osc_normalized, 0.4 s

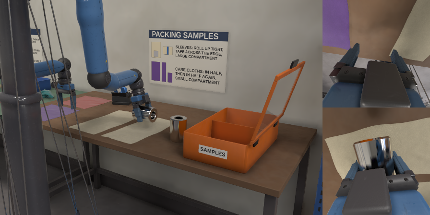R 434 -220 57, 0 -31 -95, -100 1 0, 84. L 280 199 93, 0 0 -100, 0 -100 0, 94. Base. Camera -868 -1178 560, 80 53 -27, 55 -83 0

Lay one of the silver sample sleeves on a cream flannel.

[0.002, -0.023, -0.162, 0.000, 0.000, 0.000, -0.58, 0.000, 0.000, 0.000, 0.000, 0.000, 0.000, -1.00, 0.000, 0.000, 0.000]
